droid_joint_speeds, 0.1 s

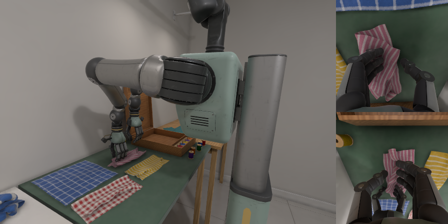R joints 108 25 -126 98 -60 12 -25, 544 -156 91, 0 1 -100, -99 -11 -1, 18, tips 0 -18 145, 23 17 146, 0 17 147, -23 17 146. L joints 97 -3 -125 75 -57 16 -19, 552 -24 26, -1 0 -100, 99 -16 -1, 38, tips 0 29 145, 23 -27 147, 0 -27 147, -23 -27 147. Torso joints 732. Base. Camera -90 622 437, 45 -88 -16, -88 -47 5

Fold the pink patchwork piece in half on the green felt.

[-0.04, 0.07, -0.03, 0.11, 0.05, -0.11, -0.04, 0.73, 0.000, 0.000, 0.000, 0.000, 0.000, 0.000, 0.000, 0.000, 0.000, 0.000, 0.000, 0.000, 0.00, 0.00, 0.00, 0.00, 0.00, 0.00, 0.00, 0.70, 0.000, 0.000, 0.000, 0.000, 0.000, 0.000, 0.000, 0.000, 0.000, 0.000, 0.000, 0.000, 0.000, 0.000, 0.000, 0.00]
